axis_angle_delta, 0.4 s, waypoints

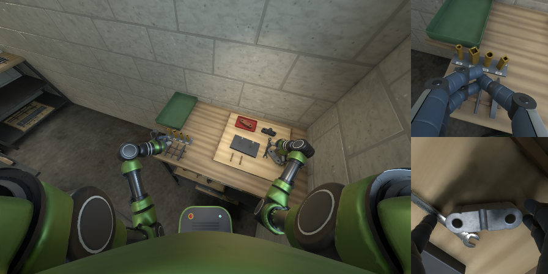R 469 -446 42, 2 -5 -100, -92 -40 0, 116, tips 0 -67 145, 12 66 146, -12 66 147. L 499 220 189, 74 -14 -66, -18 -98 0, 0, tips 0 5 145, 12 -4 146, -12 -4 146. Base. Head 0 58. Camera 102 -1 848, 53 0 -85, 0 -100 0

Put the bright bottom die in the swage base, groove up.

right position: -0.4 0.3 -0.2; gripper: 9.0; thumb: 0.0 1.4 0.0; index: 0.0 -1.5 0.0; middle: 0.0 -1.4 0.0
left position: 0.0 0.0 0.0; gripper: 0.1; thumb: 0.0 -0.2 -0.1; index: 0.0 0.1 -0.1; middle: 0.0 0.0 0.0
base: 0.0 0.0 0.0
